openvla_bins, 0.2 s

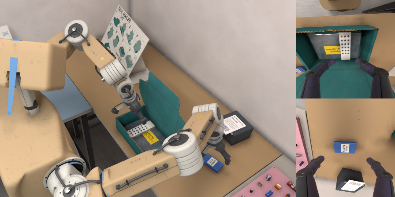R 261 218 1144, 19 55 82, -72 -49 49, 111, tips 0 -64 146, 0 64 147. L -41 80 1233, 22 58 78, -56 -58 59, 52, tips 0 34 146, 0 -34 146. Base. Camera 1019, 3 -73 -68

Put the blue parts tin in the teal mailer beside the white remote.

128 128 128 128 128 128 225 128 128 128 128 128 128 128 128 128 128 128 128 104 128 128 128 128 128 128 128 128 128
